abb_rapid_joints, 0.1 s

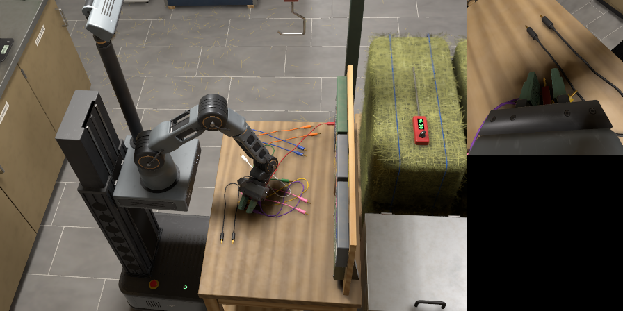R joints -8 47 111 -47 69 -20, 404 -83 27, -35 -74 -57, -90 43 1, 24. Torso joints 524. Base. Camera 699 -1162 1812, -17 59 -79, 98 14 -10
MoveAbsJ [-7.8,47.4,110.5,-47.4,68.6,-20.1], vmax, fine, tool0;
g_MoveTo 23.9;
Set_torso [524.0];
Set_base [0.0,0.0,0.0];

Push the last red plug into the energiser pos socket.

MoveAbsJ [-8.5,46.9,109.0,-45.5,71.2,-21.4], vmax, fine, tool0;
g_MoveTo 31.9;
